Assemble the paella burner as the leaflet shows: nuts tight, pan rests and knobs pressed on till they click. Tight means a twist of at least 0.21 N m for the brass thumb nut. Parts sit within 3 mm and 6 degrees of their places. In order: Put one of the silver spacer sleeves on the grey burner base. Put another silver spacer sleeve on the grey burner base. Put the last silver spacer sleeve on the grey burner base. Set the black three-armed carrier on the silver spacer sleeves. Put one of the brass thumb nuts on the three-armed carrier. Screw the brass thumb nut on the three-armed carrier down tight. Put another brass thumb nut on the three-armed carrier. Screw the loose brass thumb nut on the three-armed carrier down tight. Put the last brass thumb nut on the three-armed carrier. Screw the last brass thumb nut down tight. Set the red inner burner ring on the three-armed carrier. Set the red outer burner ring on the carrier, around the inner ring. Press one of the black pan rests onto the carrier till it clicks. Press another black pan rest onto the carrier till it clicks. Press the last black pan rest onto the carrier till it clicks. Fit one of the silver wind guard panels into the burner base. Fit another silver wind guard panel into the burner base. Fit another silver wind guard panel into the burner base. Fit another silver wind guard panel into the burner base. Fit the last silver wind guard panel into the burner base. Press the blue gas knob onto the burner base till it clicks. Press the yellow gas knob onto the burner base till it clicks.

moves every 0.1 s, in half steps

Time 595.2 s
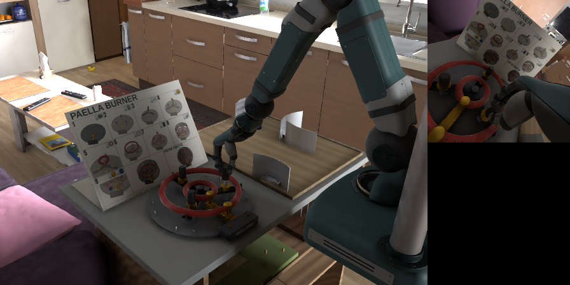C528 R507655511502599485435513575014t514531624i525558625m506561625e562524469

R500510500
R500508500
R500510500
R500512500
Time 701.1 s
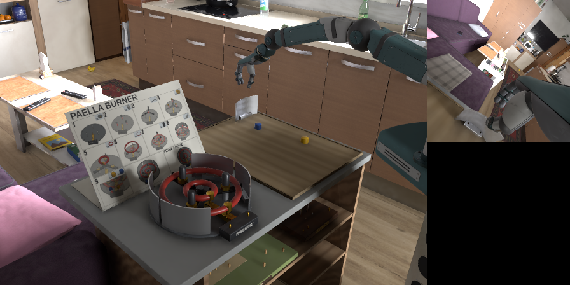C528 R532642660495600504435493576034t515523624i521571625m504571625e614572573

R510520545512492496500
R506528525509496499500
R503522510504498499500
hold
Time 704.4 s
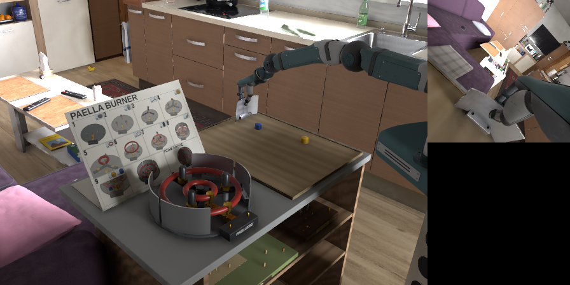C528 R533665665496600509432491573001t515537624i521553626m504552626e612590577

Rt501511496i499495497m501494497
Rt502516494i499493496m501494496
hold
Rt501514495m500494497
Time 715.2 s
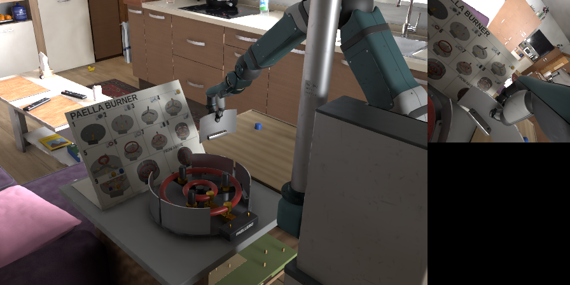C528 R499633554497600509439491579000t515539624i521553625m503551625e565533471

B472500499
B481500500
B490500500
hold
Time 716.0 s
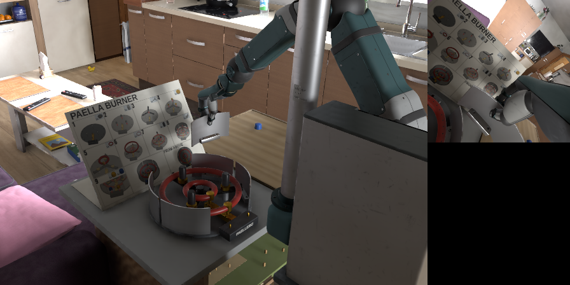C528 R494633549497600509439491579000t515539624i521553625m504551625e559533465

R458498483498492500500
R441500476498490498500
R428500472496488498500
R418498467496486498500
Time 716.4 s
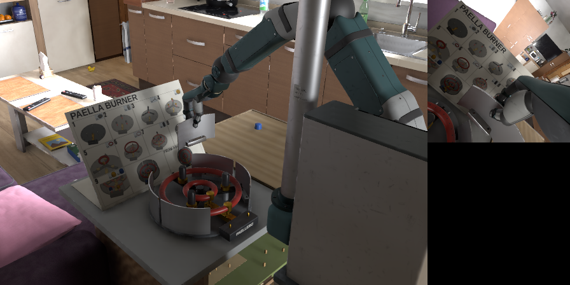C528 R481633544498600507433493574000t515539624i521553625m504551625e554536464

R411500464496486496500
R411508462496486496500
R418518465496486498500
R437536475498490498500
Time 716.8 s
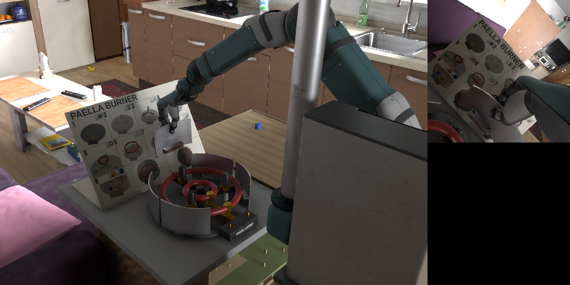C528 R466635538499600504426497567000t515539624i521553625m504551625e545542464

R460552482498494498500
R481558490
R493554495
R500546498
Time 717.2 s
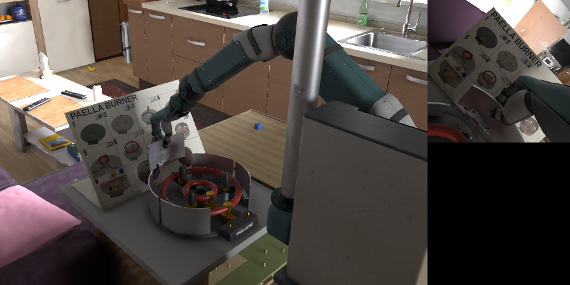C528 R460648535500600503424498565000t515539624i521553625m504551625e540548467

R500536498
R500520500
hold
hold
hold
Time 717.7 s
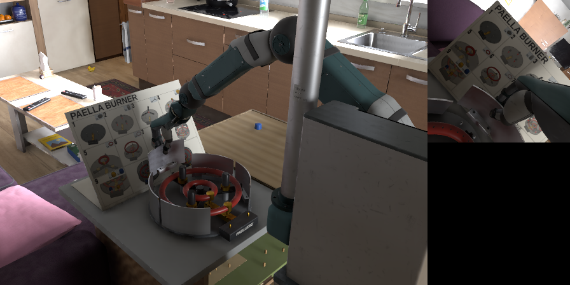C528 R460652535500600503424498565000t515539624i521553625m504551625e538551468

R508510495505500506500
R515524490509500511500
R519530486511500511500
R517530486509500509500
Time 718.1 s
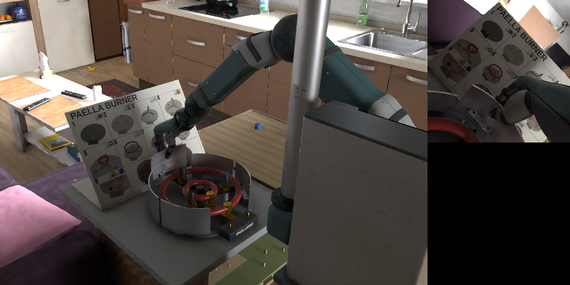C528 R462656534494599508425490565000t515539624i521553625m504551625e539550468

R513524489507500505500
R509518491
R506508495
hold
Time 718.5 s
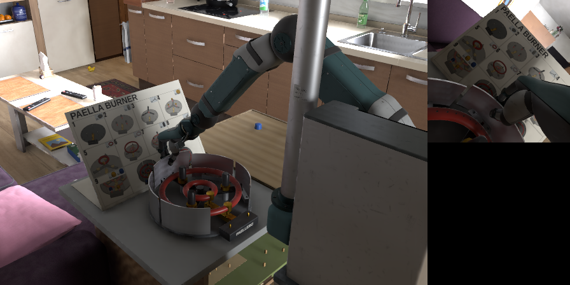C528 R464660532492599511425487565000t515539624i521553625m504551625e539550468

R502500498500500500500
hold
R500498500
hold
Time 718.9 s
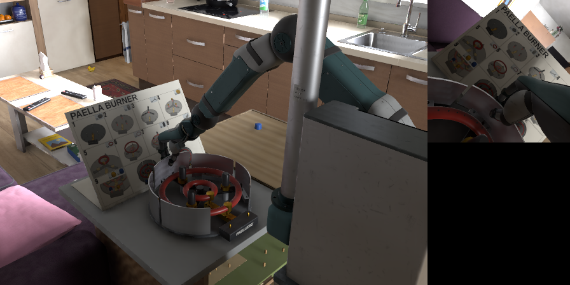C528 R464660532492599511425487565000t515539624i521553625m504551625e539550468

R500498500
R500498498
hold
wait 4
R500502500
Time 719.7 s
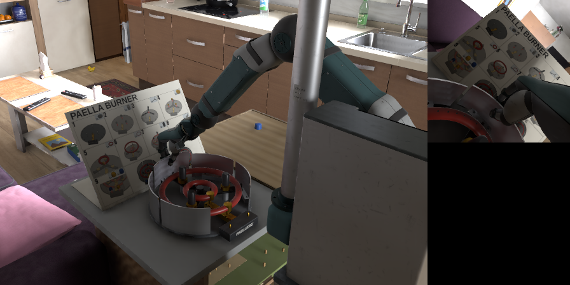C528 R464660532492599511425487565000t515539624i521553625m504551625e539550468

R500504500
R500506500
R502506500
R502508500
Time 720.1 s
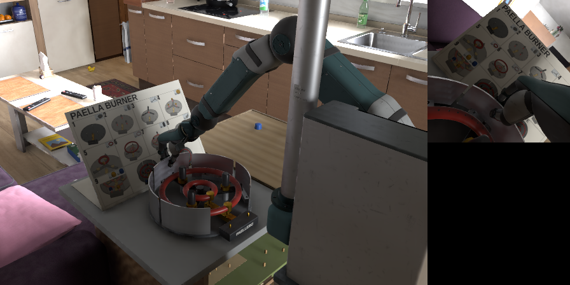C528 R464661532492599511425487565000t515539624i521553625m504551625e538551468

R500506500
R500504500
R500502498
R500502498
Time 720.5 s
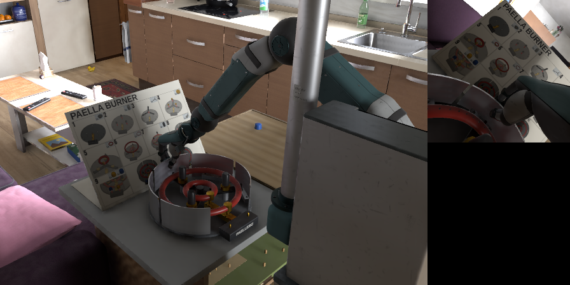C528 R464662532492599511425487565000t515539624i521553625m504551625e538551469

R500502500
R500502500
R500502500
R500502500
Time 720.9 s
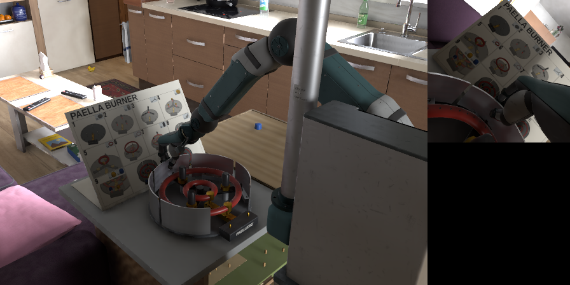C528 R464663532492599511425487565000t515539624i521553625m504551625e538552469

R500502500
hold
hold
Rt500510496i499495498m501495498
Rt500503499i500498499m500498499
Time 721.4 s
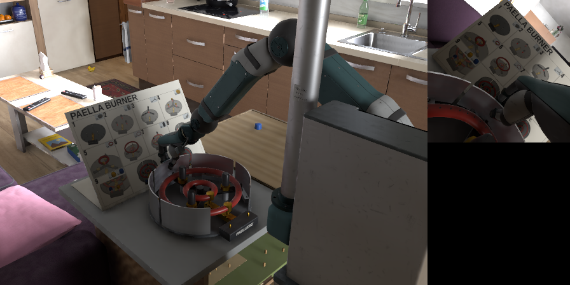C528 R464663532492599511425487565000t515539624i521553625m504551626e538552469

Rt500499500i500501500m500501500
Rt500497500i500503500m500503500
Rt500495500i500505500m500505500
Rt500485500i500515500m500516499
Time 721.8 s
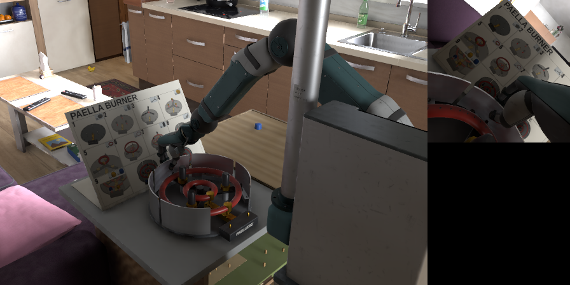C528 R464663532492599511425487565007t515534624i521557625m504556626e538552469

Rt500489500i500513500
Rt500493500m500511500
hold
R502500500
hold
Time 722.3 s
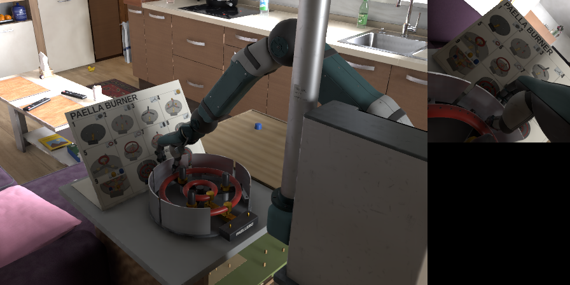C528 R464664532492599511425487565029t515525624i521569625m504569625e538552469

hold
hold
R500484500
R500466500
R500454498
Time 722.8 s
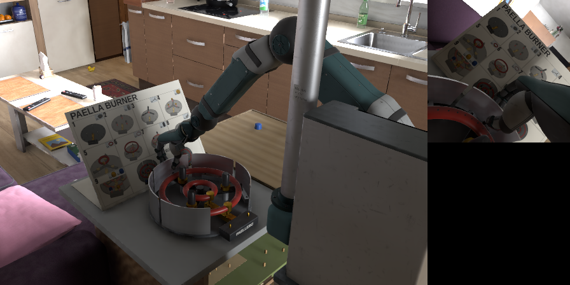C528 R464660532492599511425487565029t515525624i521569625m504569625e539550468

R500450498
R500454500
R500460500
R500476500
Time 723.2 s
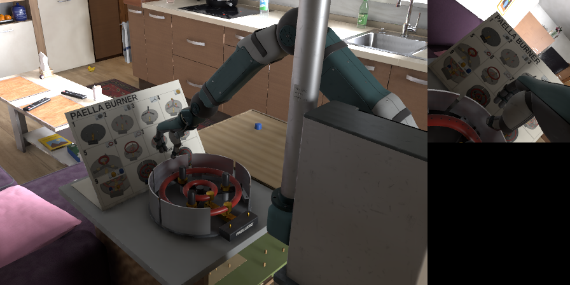C528 R464651532492599511425486565029t515525624i521569625m504569625e542545465

R500490500
hold
hold
R506480501
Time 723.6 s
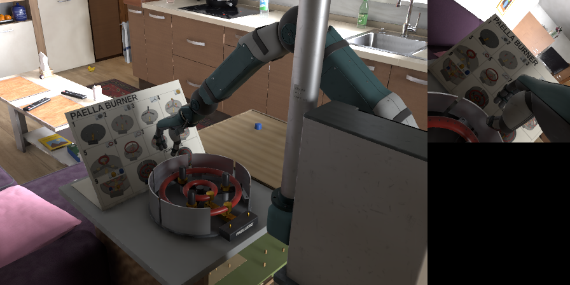C528 R464650532492599511425487565029t515525624i521569625m504569625e542545465

R516464502500502500500
R541464506500506500500
R565480509500510500500
R584490515500512500500
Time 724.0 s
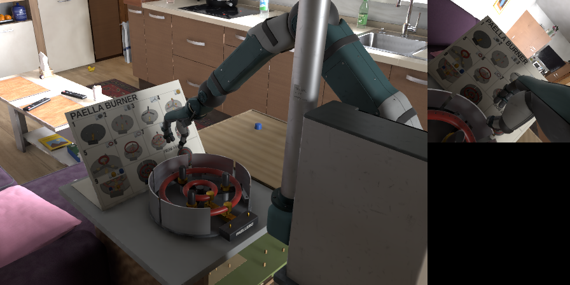C528 R472644534492599512427486567029t515525624i521569625m504569625e547539463

R594496516500514498500
R598500515498514498500
R599500517500516498500
R599500517500516500500
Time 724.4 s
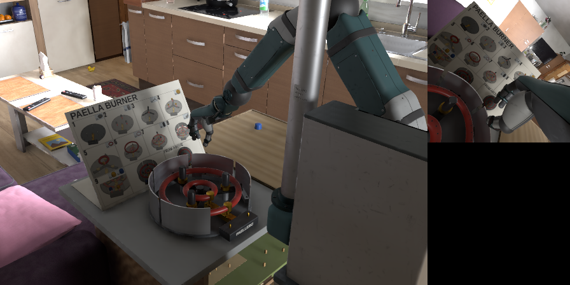C528 R491643537494599512435487575029t515525624i521569625m504569625e556533462

R597500517500516500500
R592500516500516498500
R584500517500516498500
R574500514500514498500
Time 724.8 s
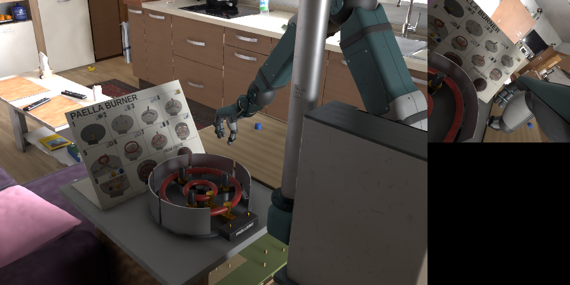C528 R508643539495599513443487581029t515525624i521569625m504569625e564530462

R564500513500512500500
R541500507
hold
hold
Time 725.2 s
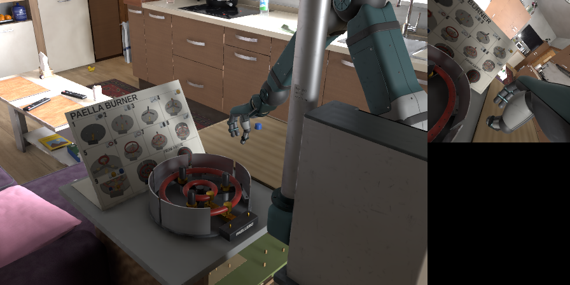C528 R518643541496599513448487585029t515525624i521569625m504569625e567528461

hold
hold
R500500502500500500500
R502500502
hold
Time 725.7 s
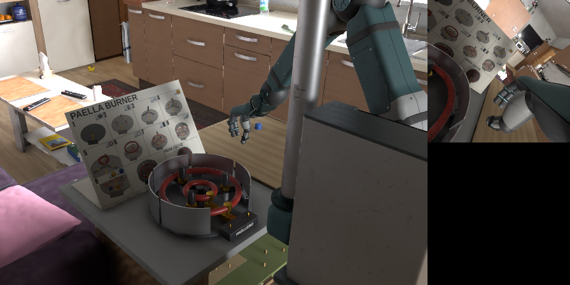C528 R518643541496599513448487585029t515525624i521569625m504569625e567528462

hold
hold
B502500500
B510500500
B522500501
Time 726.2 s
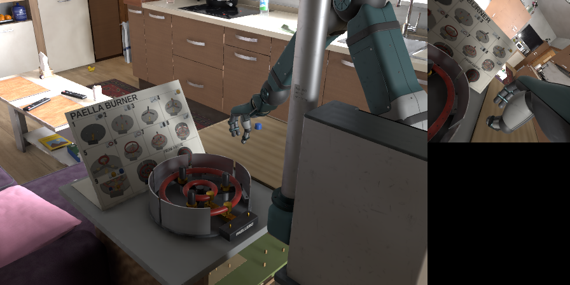C528 R519643542496599513448487585029t515525624i521569625m504569625e568528463

B535500502
R502500502 B545500502
B554500503
B560500504
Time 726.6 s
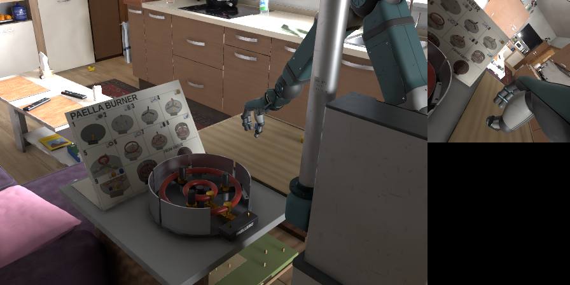C528 R532643554496599513448487584029t515525624i521569625m504569625e581528474

B566500504
B568500504
B568500504
B566500504
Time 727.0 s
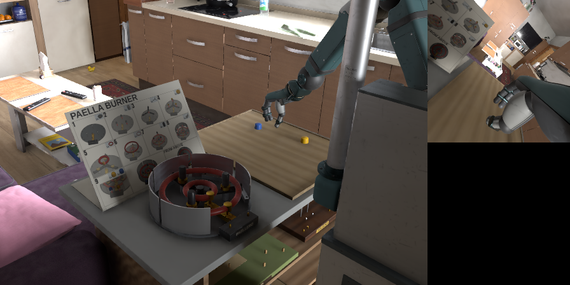C528 R551643572496599513447487584029t515525624i521569625m504569625e600528493

B562500504
B555500504
B547500503
B537500502
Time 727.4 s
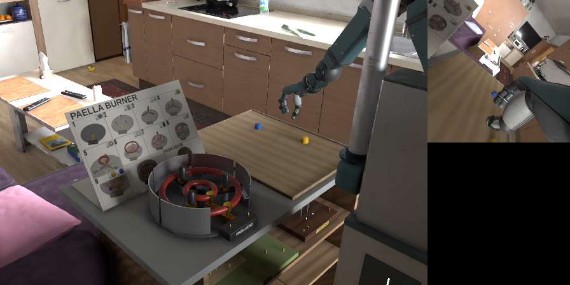C528 R566643588495599513446487583029t515525624i521569625m504569625e617528510

B526500501
B513500500
B504500503
B500500509
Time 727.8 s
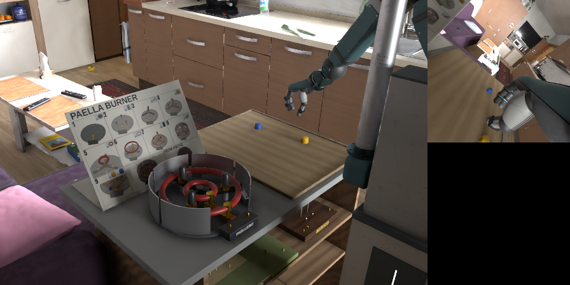C528 R571643593495599513446487583029t515525624i521569625m504569625e622528514

B499500519
B499500529
B500500539
R498500498 B500500547
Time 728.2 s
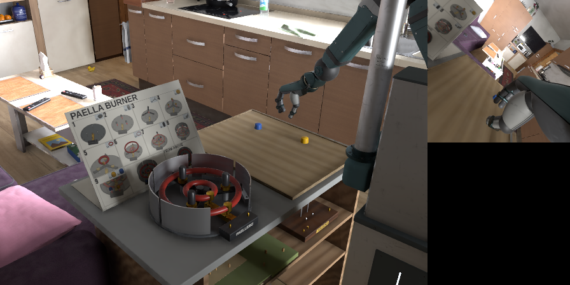C528 R563643588495599513441487579029t515525624i521569625m504569625e618528513

B500500555
B500500563
R498498498 B500500570
B500500575
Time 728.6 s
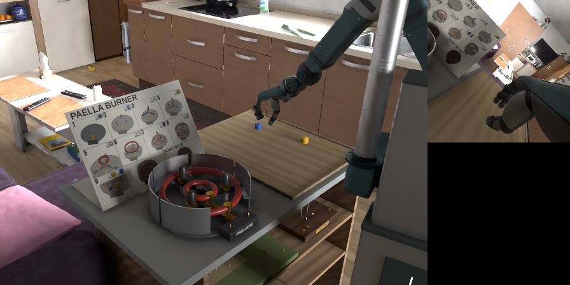C528 R540643572492599511426487566029t515525624i521569625m504569625e609528509

B500500579
R500500500 B500500582
B500500584
B500500585
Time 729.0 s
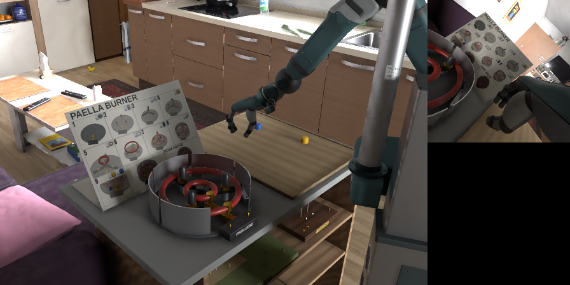C528 R517643546490599509413487547029t515525624i521569625m504569625e599528502

B500500584
B500500583
B500500580
B500500576
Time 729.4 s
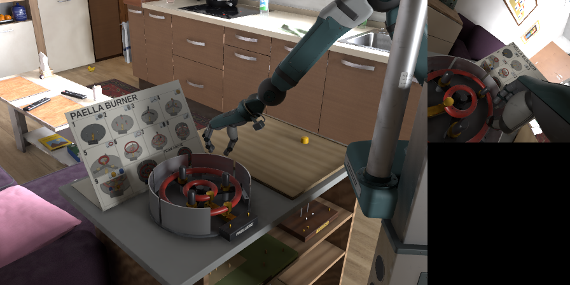C528 R502643520488599507405487528029t515525624i521569625m504569625e591528492

B500500570
B501500564
B501500557
B500500548
